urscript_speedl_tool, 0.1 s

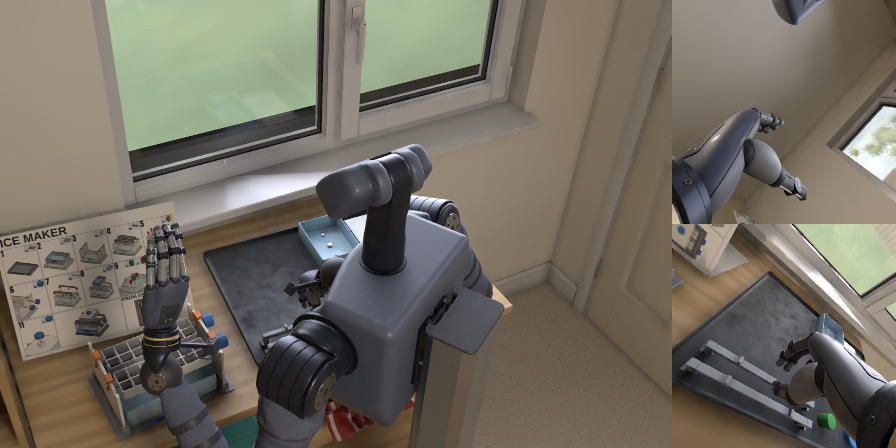R -15 1441 1417, 0 100 -1, -42 1 91, 21, tips 15 29 124, 24 65 125, 6 65 125, -10 40 66, -21 39 59. L -272 944 1067, -36 -47 81, -49 83 26, 96, tips 15 12 123, 21 -106 124, 4 -106 125, -13 -107 122, -28 -104 102. Base. Camera 1532, 2 64 77, 100 -3 0

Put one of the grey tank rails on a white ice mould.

speedl(in_tool([0.008, 0.001, 0.082, 0.00, 0.00, 0.00]), a=5) # right
rq_move(199) # right
set_thumb([0.000, 0.000, 0.000]) # right
set_index([0.000, 0.000, 0.000]) # right
set_middle([0.000, 0.000, 0.000]) # right
set_ring([0.000, 0.000, 0.000]) # right
set_little([0.000, 0.000, 0.000]) # right
speedl(in_tool([0.000, 0.000, 0.000, 0.00, 0.00, 0.00]), a=5) # left
rq_move(0) # left
set_thumb([0.000, 0.000, 0.000]) # left
set_index([0.000, 0.000, 0.000]) # left
set_middle([0.000, 0.000, 0.000]) # left
set_ring([0.000, 0.000, 0.000]) # left
set_little([0.000, 0.000, 0.000]) # left
set_base([0.000, 0.000, 0.00])
